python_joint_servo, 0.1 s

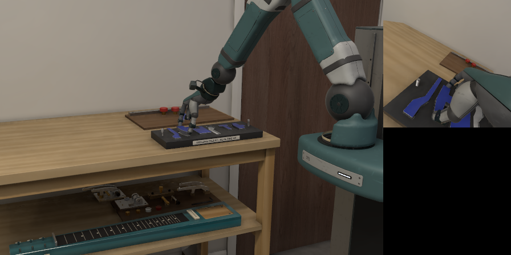R joints 70 24 120 -5 27, 278 -500 46, 30 -1 -96, -1 -100 1, 43, tips 15 8 124, 15 87 125, 6 44 63. Torso joints 581. Base. Camera 909 878 454, -41 -87 -26, -90 43 1
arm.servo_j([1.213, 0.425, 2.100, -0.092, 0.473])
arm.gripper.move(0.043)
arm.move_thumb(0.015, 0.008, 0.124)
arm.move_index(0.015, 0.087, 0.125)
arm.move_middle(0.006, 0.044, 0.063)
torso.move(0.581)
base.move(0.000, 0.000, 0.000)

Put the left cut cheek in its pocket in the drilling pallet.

arm.servo_j([1.214, 0.435, 2.104, -0.108, 0.470])
arm.gripper.move(0.027)
arm.move_thumb(0.016, 0.025, 0.123)
arm.move_index(0.016, 0.072, 0.125)
